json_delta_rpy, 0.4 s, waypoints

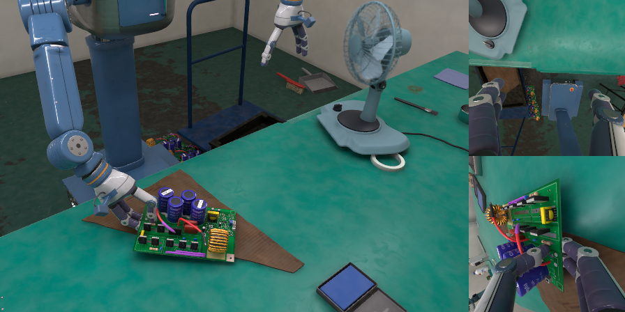R 735 -309 33, 46 48 -75, -52 -54 -66, 0, tips 0 -3 141, 12 10 147, -12 10 147. L 582 224 252, 0 0 -100, 0 -100 0, 126, tips 0 75 145, 12 -74 147, -12 -74 147. Camera 1344 -607 713, -60 53 -60, 63 78 5

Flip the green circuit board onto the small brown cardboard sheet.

{"right": {"position": {"x": -6.6, "y": -5.8, "z": 1.5}, "rotation": {"roll": -7.4, "pitch": 6.7, "yaw": -0.5}, "grip": 0.27, "thumb": {"thumb_x": 0.0, "thumb_y": -24.7, "thumb_z": 5.1}, "index": {"index_x": 0.0, "index_y": 13.0, "index_z": -0.9}, "middle": {"middle_x": 0.0, "middle_y": 13.5, "middle_z": -1.0}}, "left": {"position": {"x": -0.4, "y": -0.3, "z": 0.4}, "rotation": {"roll": 0.0, "pitch": -0.1, "yaw": 0.0}}}
